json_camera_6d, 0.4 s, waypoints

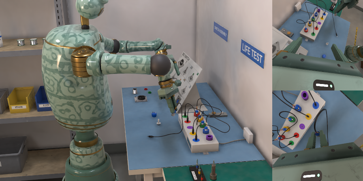R 184 93 1773, 29 94 17, -59 32 -74, 15. L 188 -91 2055, 27 84 -46, -95 15 -29, 100. Base. Camera 898, -4 -93 -35
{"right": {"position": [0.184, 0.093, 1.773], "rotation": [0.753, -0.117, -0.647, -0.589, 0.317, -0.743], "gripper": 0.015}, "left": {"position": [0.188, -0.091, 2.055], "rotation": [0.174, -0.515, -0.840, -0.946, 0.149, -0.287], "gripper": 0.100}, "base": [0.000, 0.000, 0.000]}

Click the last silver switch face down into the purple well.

{"right": {"position": [0.289, 0.118, 1.732], "rotation": [0.699, -0.489, -0.522, -0.395, 0.344, -0.852], "gripper": 0.000}, "left": {"position": [0.188, -0.091, 2.054], "rotation": [0.174, -0.514, -0.840, -0.946, 0.149, -0.287], "gripper": 0.100}, "base": [0.000, 0.000, 0.000]}
